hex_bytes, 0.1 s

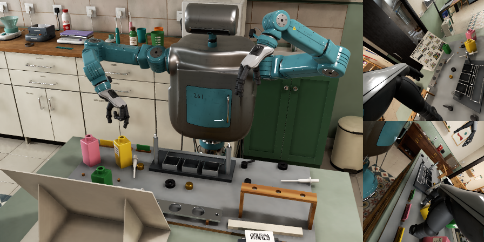R -260 708 1340, -6 99 -11, 85 -1 -53, 42, tips 15 7 124, 15 86 126, 6 44 75. L 217 472 1140, -1 100 -1, 67 1 74, 96, tips 15 12 123, 21 -106 124, 4 -106 125. Base. Camera 834, 0 46 89, 100 0 0

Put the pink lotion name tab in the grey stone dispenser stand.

82C85B8DB7D77E76E890B8008008008008008008008008007158898CC7FD80B88A000800800800800800800800800800800800800
